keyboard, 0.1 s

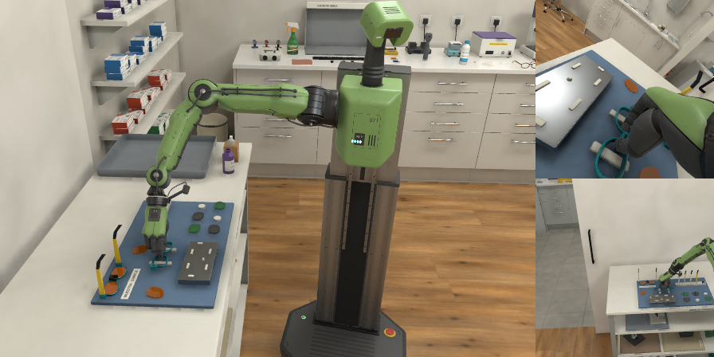R -310 880 1200, 0 100 0, -3 0 -100, 6, tips 15 32 124, 16 62 125, 6 44 71, -10 40 63. Base. Camera 915, 0 46 89, 100 -1 0

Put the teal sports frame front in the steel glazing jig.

> x6 middle 0 0 -2 ring 0 0 -1
